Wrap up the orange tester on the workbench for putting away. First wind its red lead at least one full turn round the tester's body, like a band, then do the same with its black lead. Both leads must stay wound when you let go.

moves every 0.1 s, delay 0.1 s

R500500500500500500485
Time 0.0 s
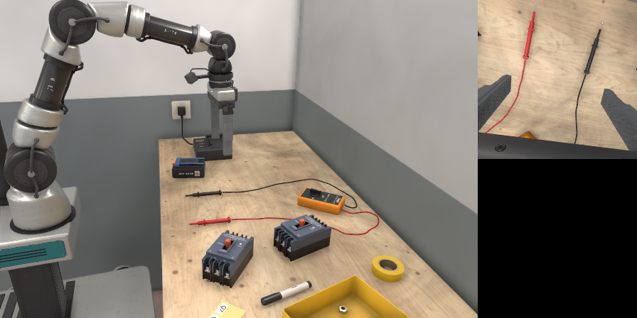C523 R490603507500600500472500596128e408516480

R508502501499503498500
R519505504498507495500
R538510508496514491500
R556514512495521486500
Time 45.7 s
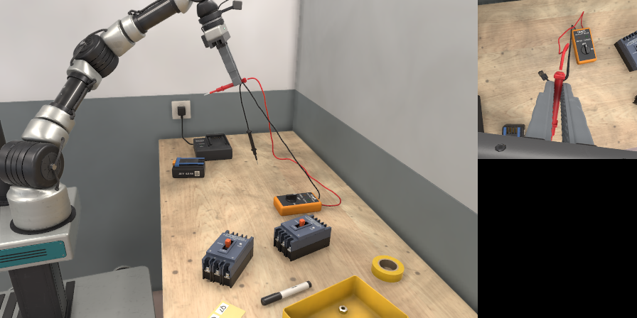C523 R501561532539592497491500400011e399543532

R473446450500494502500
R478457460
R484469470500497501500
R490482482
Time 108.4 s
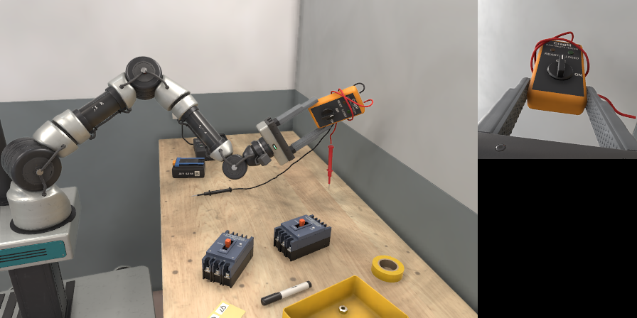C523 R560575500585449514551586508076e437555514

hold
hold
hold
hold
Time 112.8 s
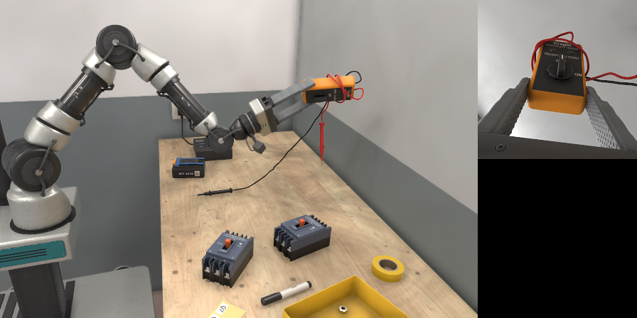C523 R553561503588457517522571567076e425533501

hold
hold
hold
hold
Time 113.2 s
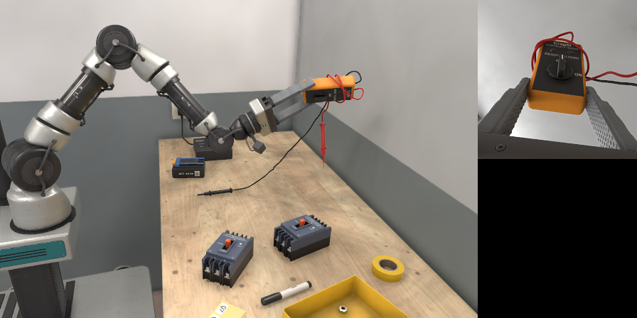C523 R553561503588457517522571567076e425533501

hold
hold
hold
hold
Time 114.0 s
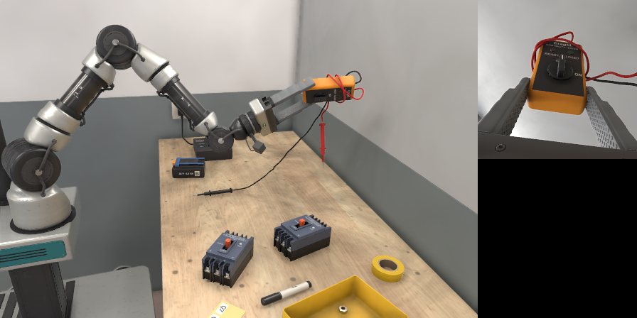C523 R553561503588457517522571567076e425533501

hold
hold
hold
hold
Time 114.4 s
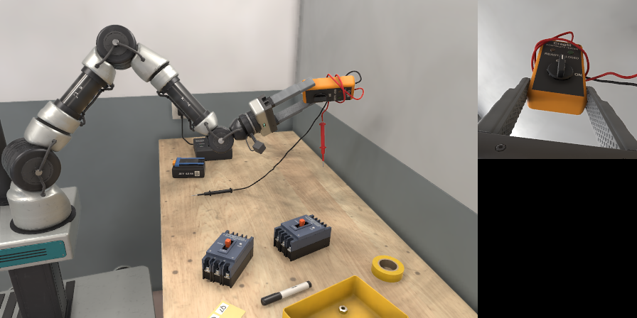C523 R553561503588457517522571567076e425533501

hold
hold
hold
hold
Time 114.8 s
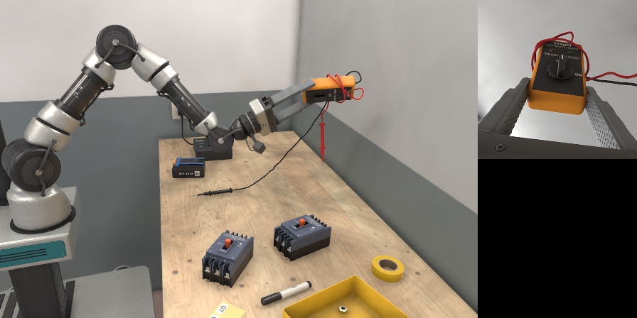C523 R553561503588457517522571567076e425533501

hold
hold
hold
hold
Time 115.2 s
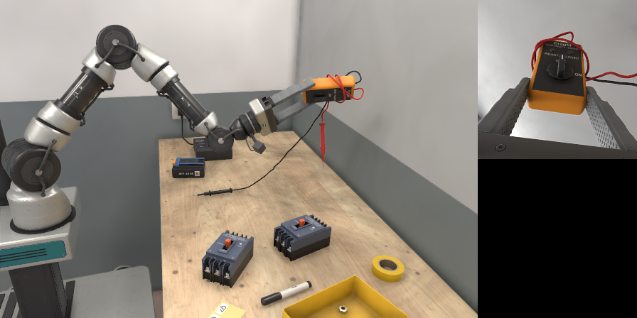C523 R553561503588457517522571567076e425533501

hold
R497489502500500502500
R493478504500499505500
R488462506500498509500
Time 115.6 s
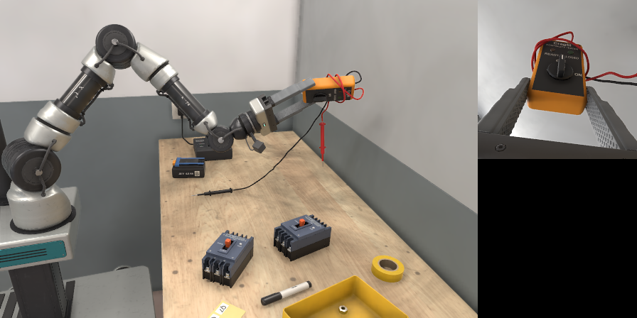C523 R553560503589458517521571567076e425533501

R484451507500497512500
R482443508499497515500
R480439509500497515500
R480438508503496515500
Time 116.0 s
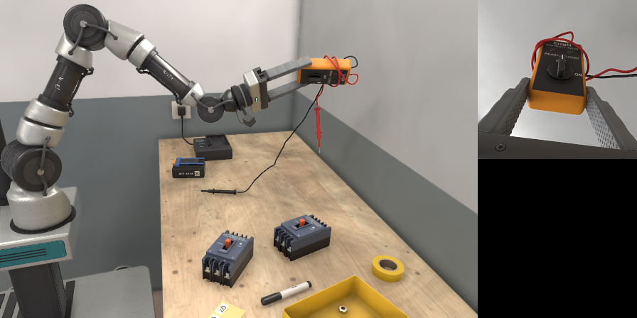C523 R549545506594470520509574567076e411521493

R480437508508495513500
R481436506519493511500
R483436503530492508500
R486442500539491507500
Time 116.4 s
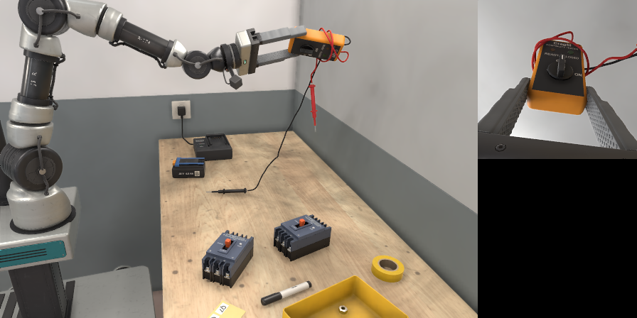C523 R543527508596483522495566575076e394511479

R489450498543490506500
R494464495545490506500
R499478493545490506500
R503489492545490508500
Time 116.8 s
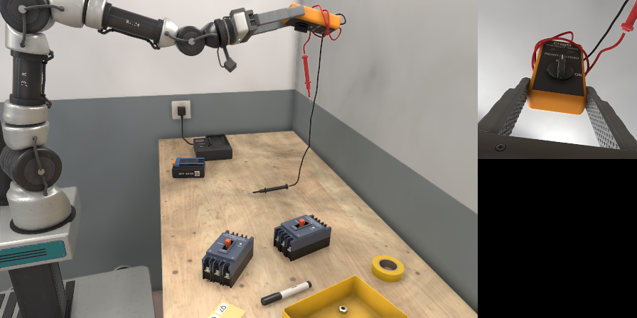C523 R540512507595480524482527595076e388509473

R505495491545491510500
R505498490545491512500
R506499491544492514500
R506499490543493516500
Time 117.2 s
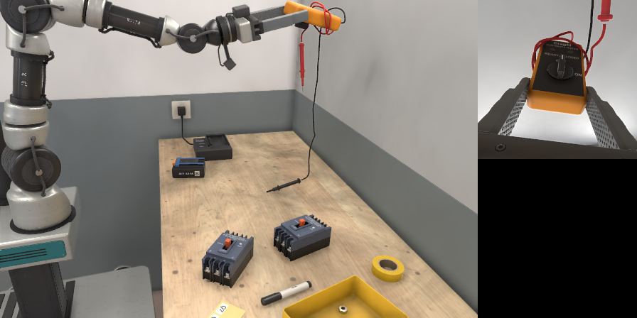C523 R541511505595479523473479594076e388509472

R506499492540493517500
R505499493533495515500
R504499495525496511500
R503499497516498507500
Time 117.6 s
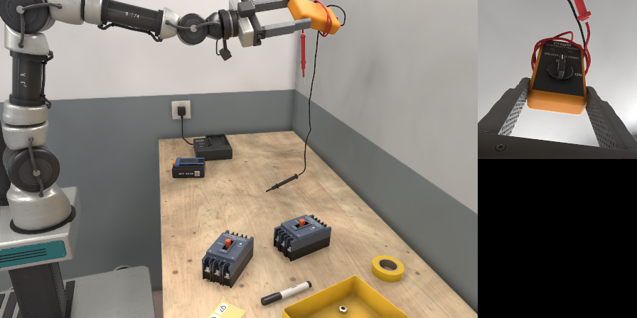C523 R543511502597487523474440576076e388509471

R501499498
hold
hold
hold
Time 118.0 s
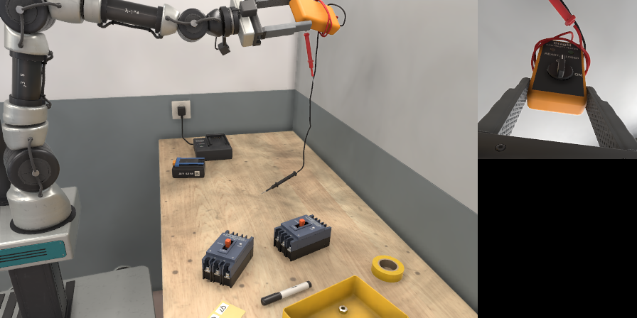C523 R543511502597489523476431569076e388509471

hold
hold
hold
hold
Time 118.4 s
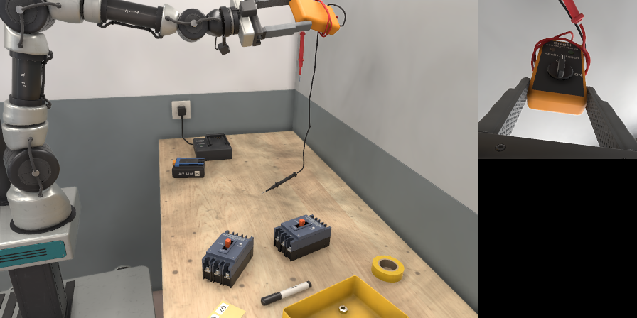C523 R543511502597490523476431569076e388509471

hold
hold
hold
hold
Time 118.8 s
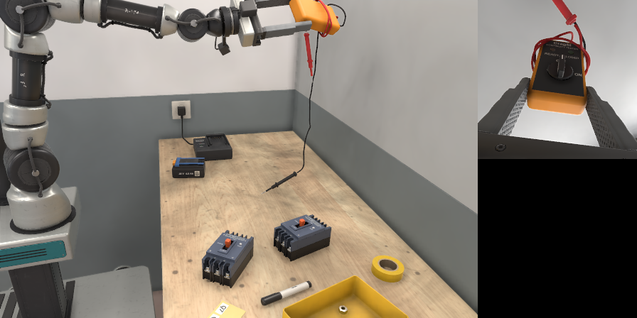C523 R543511502597490523476431569076e388509471

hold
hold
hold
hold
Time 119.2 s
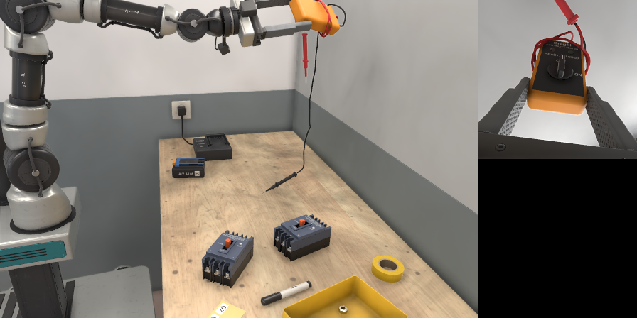C523 R543511502597490523476431569076e388509471

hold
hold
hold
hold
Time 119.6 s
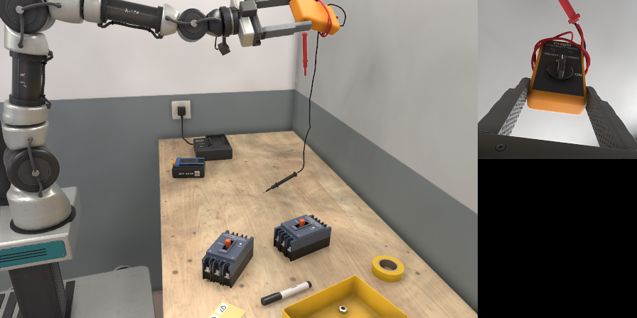C523 R543511502597490523476431569076e388509471

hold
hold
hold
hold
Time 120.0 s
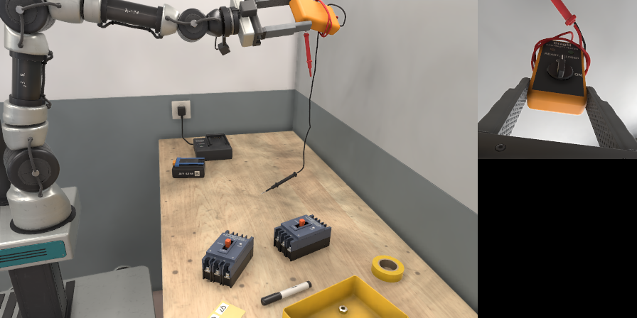C523 R543511502597490523476431569076e388509471

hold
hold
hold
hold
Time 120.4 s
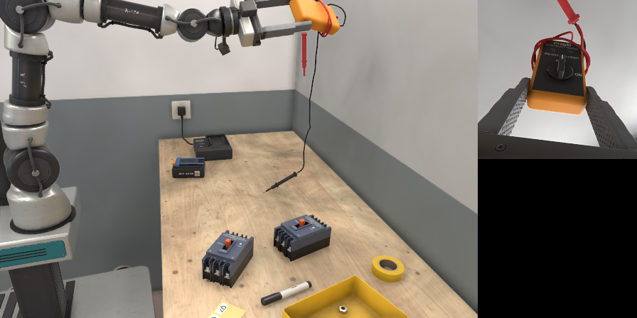C523 R543511502597490523476431569076e388509471

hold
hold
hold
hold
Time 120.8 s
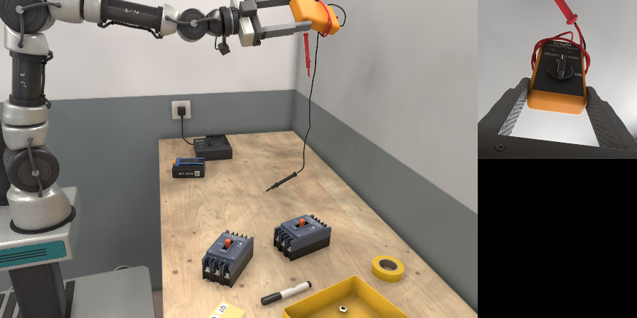C523 R543511502597490523476431569076e388509471

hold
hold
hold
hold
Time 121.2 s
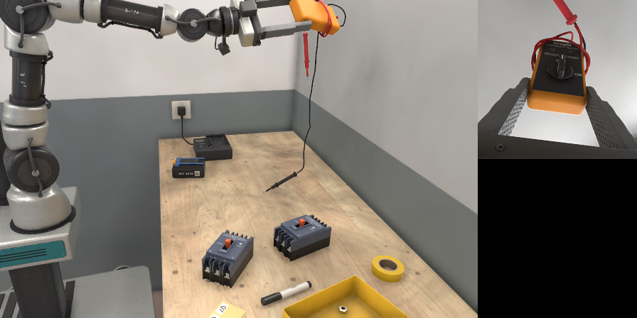C523 R543511502597490523476431569076e388509471

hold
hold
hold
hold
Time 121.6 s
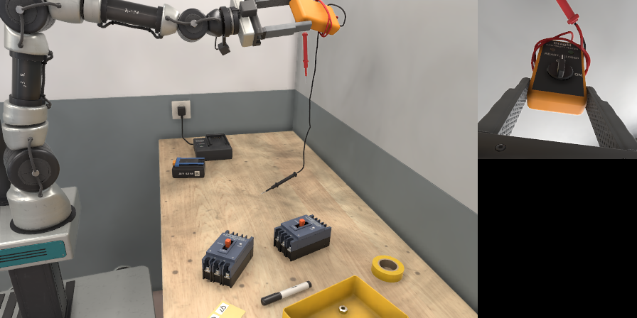C523 R543511502597490523476431569076e388509471

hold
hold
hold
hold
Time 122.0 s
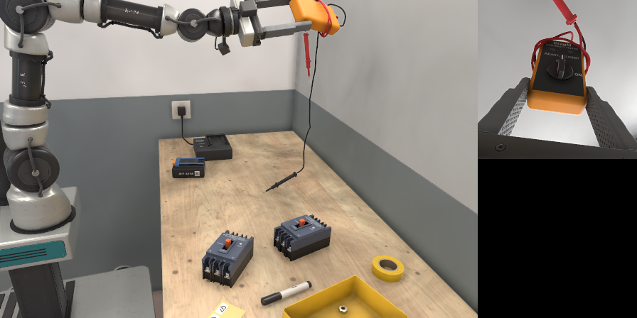C523 R543511502597490523476431569076e388509471

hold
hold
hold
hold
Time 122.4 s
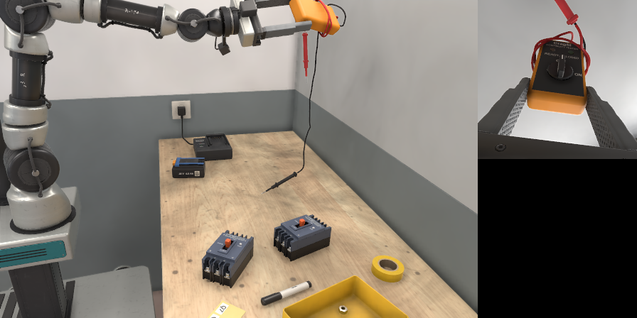C523 R543511502597490523476431569076e388509471

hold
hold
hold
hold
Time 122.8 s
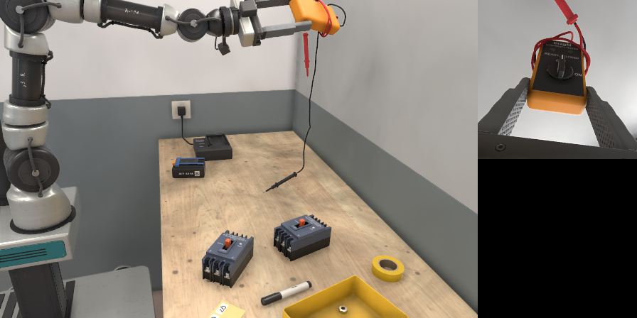C523 R543511502597490523476431569076e388509471

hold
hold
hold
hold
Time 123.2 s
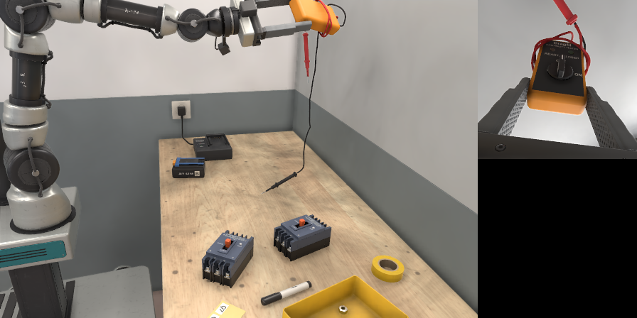C523 R543511502597490523476431569076e388509471

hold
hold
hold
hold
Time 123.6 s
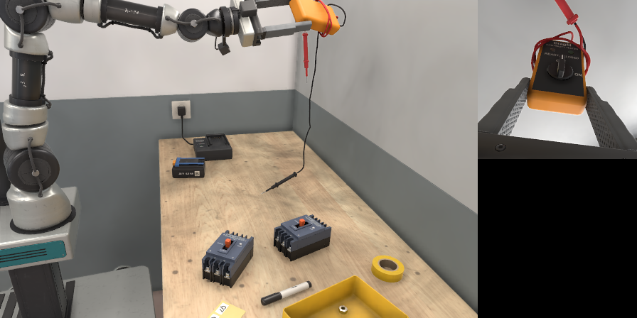C523 R543511502597490523476431569076e388509471

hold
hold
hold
R501504500503500493500
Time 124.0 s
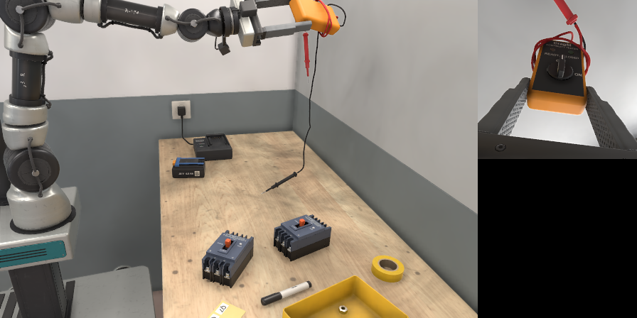C523 R543511502597490523476431569076e388509471

R503509499506500486500
R504516498510500477500
R505520497513499472500e542514530
R505525493517497473500
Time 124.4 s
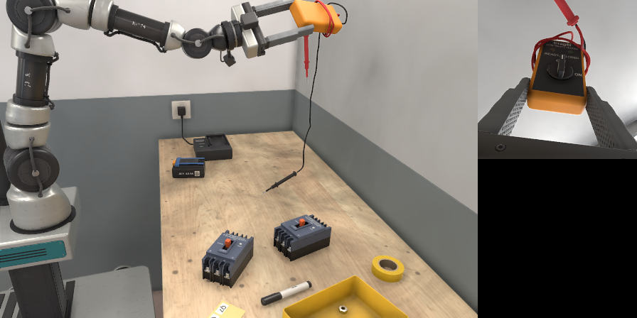C523 R544514502594474522466431564076e392510473

R507529491521494479500
R509528488525491492500
R511525485528489505500
R513522485529488515500
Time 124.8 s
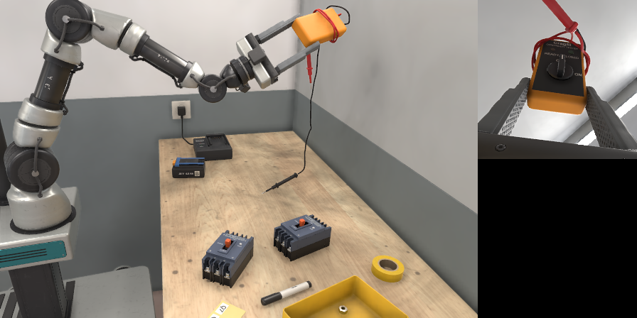C523 R547523499586453519450427546076e407516482

R513520486529488520500
R514520486529489522500
R513520486529491523500
R512520487529492523500
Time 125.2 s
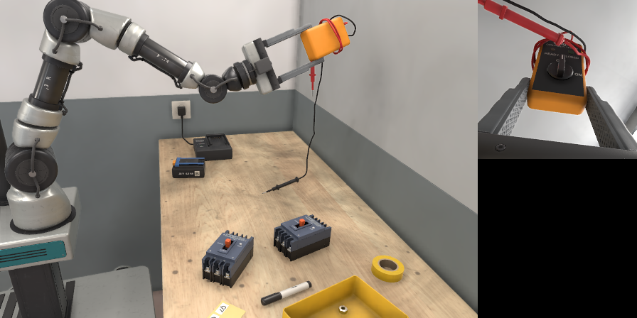C523 R551530494592466517463408515076e407515479

R511520488530494524500
R511521488530496524500
R511521488530497524500
R510521488530499523500
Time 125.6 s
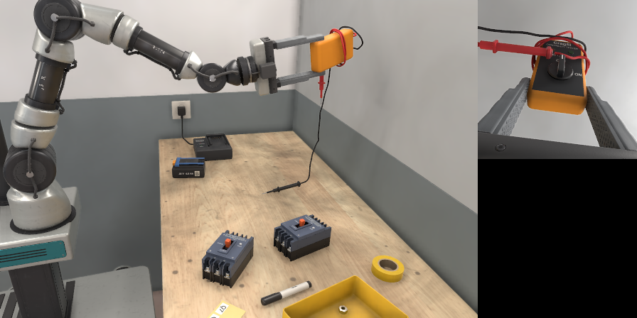C523 R555536491598485516488402484076e404514475

R510521488531501523500
R509521489531503522500
R509520490530504520500
R507517491525504517500
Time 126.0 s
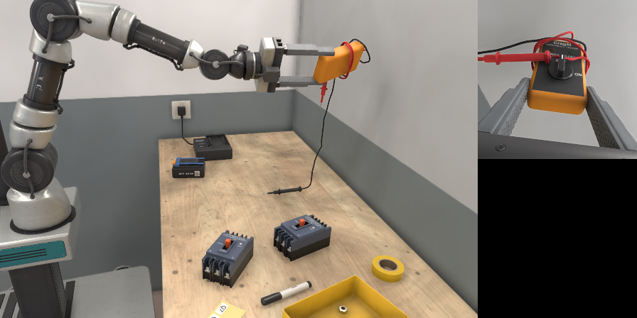C523 R558543487599506514511412453076e404513472

R506513493520503512500
R503507495513502507500
hold
hold
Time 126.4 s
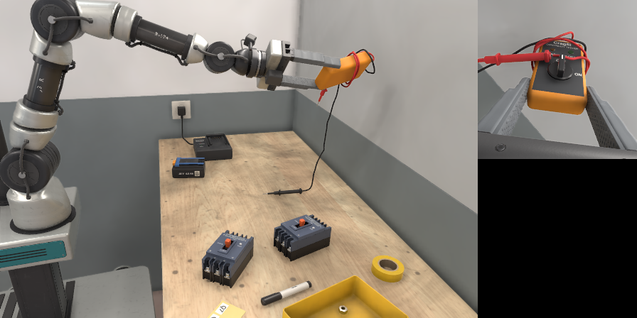C523 R560547485598516513521426436076e405514469

hold
hold
hold
R500499500500500500500
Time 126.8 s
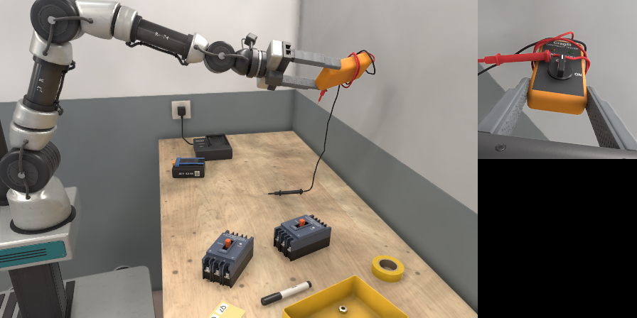C523 R560547485598517513521427435076e405514469

R499500499502501500500
R497503494508503502500
R494508487516506504500
R490512479525509507500
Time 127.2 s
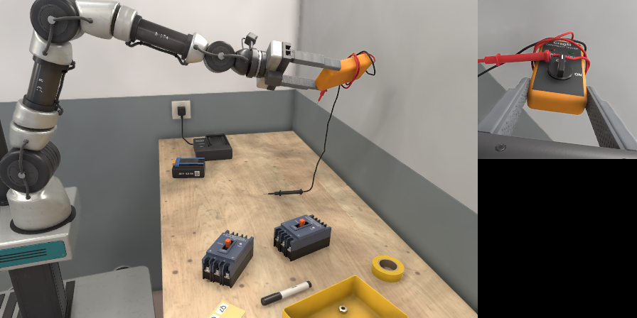C523 R560548484598518512521430432076e405514469

R487516474532511508500e491496486
R484518472536512508500e489496484
R482519471537513507500e488496483
R479521472537514506500e486496484
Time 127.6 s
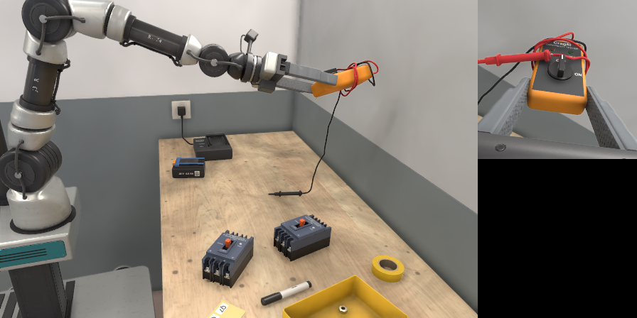C523 R556553477597523507517457411076e403513466

R478519474535514505500e485496485
R480516478529512503500e487496487
R485512483522509502500e490498490
R491507490513506501500e494499493
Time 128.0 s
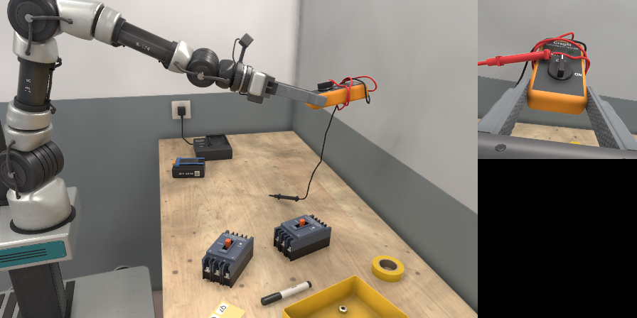C523 R550559469596527503505491400076e398511461

hold
hold
hold
hold
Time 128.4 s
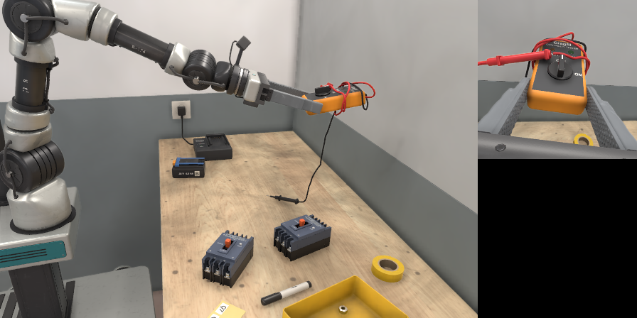C523 R548560467596528501501500400076e397511460

hold
hold
hold
hold
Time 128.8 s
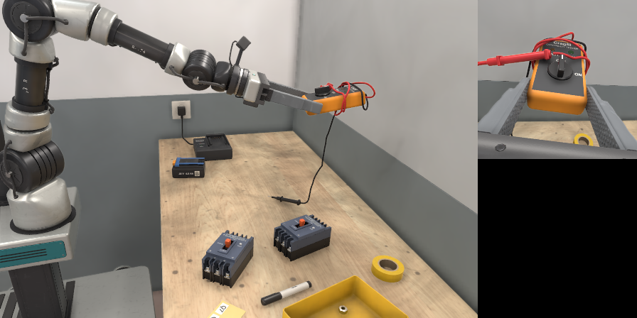C523 R548560467596528501501500400076e397511460

hold
hold
hold
hold
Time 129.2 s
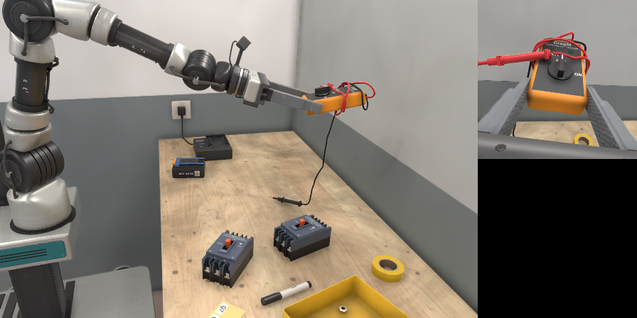C523 R548560467596528501501500400076e397511460

hold
hold
hold
hold
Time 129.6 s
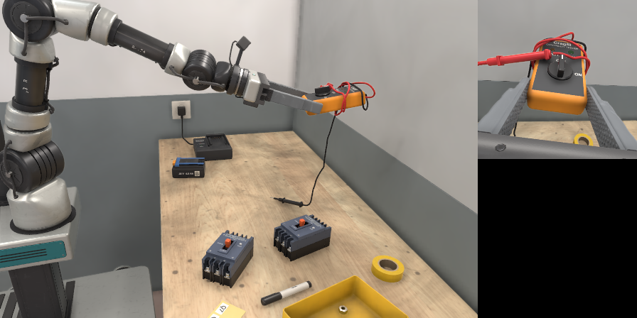C523 R548560467596528501501500400076e397511460

R496502511500498499500
R491505523500496499500
R484509541500493499500
R480512553501491500500
R478515564500489500500
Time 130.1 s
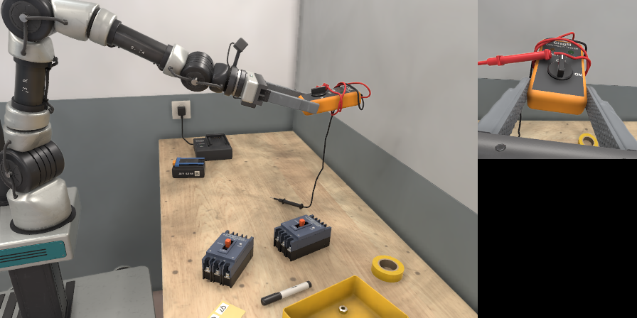C523 R546562472596527504504500400076e396511460

R480516568500488500500
R483518571500488500500
R486520572500488500500
R488522572501488499500
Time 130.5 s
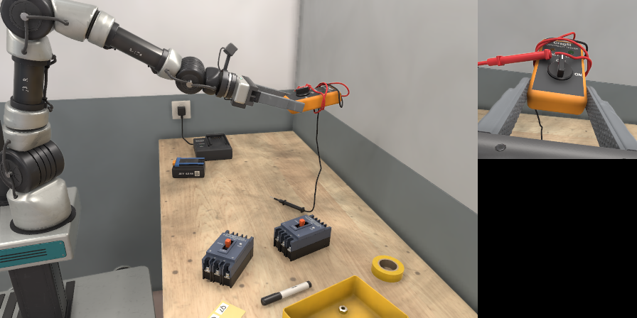C523 R540567492595528515516500401076e395510462

R490525572501488499500
R491530569501488499500e531509498
R493534566500489500500e536512499
R494538564500489500500
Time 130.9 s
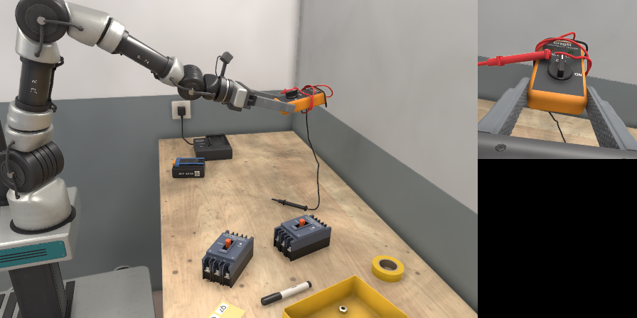C523 R537573511593528525526500404076e401512463

R495540562500490500500
R496544559500490499500
R496547556500491500500
R496552553500492500500
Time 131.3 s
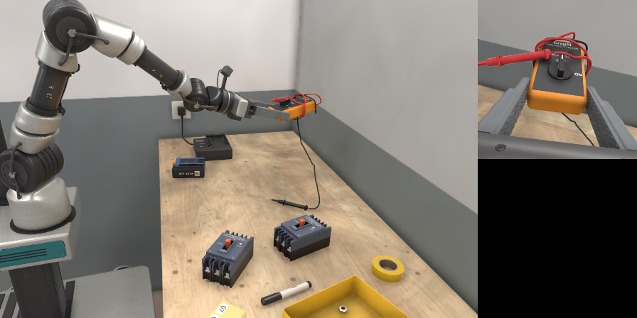C523 R535586532589528537538500408076e413517463

R497554550500492501500
R497557547500493501500
R498558544499493502500
R498560542499494502500e541538521
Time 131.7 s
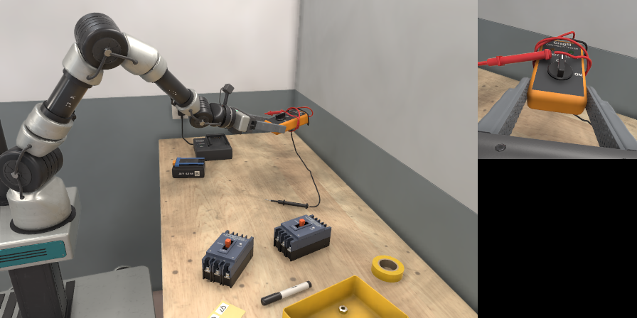C523 R535603548585529544546500411076e428526466

R498561540498495503500e537539523
R498564538498495504500e534540525
R498563537497495505500e531541525
R499561533496495506500
